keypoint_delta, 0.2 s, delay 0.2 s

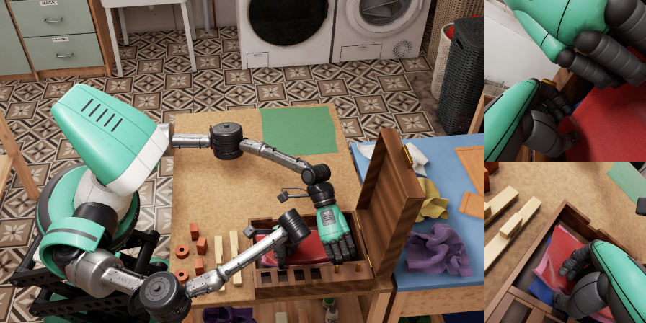R 54 1132 790, -3 98 -21, -7 21 98, 26, tips 15 26 124, 21 67 126, 4 67 125, -13 67 122, -28 70 109. L 203 1137 803, 32 93 -19, 0 20 98, 25, tips 15 -26 125, 21 -68 125, 5 -63 123, -12 -67 122, -28 -69 109. Base. Camera 1171, -3 70 72, 100 4 0

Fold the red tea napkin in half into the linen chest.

R500498501499502505499500496t500500500i500500500m500500500r500500501l500500500 L500497499499500505499498495i500500500m499487503r500500500l500500500 B500500500
